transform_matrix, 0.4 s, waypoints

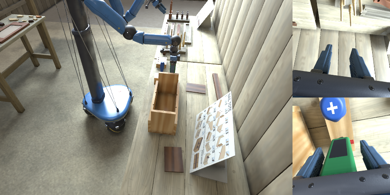R 667 -207 154, 0 0 -100, -2 100 0, 80. L 539 300 392, 69 13 -71, -6 99 12, 40. Base. Camera 675 -1414 993, -12 71 -69, 99 17 -1
right matrix: -1.000 -0.023 0.002 0.667 -0.023 1.000 0.001 -0.207 -0.002 0.001 -1.000 0.154; gripper: 0.080
left matrix: -0.717 -0.057 0.694 0.539 0.046 0.991 0.129 0.300 -0.695 0.124 -0.708 0.392; gripper: 0.040
base: 0.000 0.000 0.000

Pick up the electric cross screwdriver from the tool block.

right matrix: -1.000 -0.023 0.003 0.668 -0.023 1.000 0.001 -0.207 -0.003 0.001 -1.000 0.153; gripper: 0.040
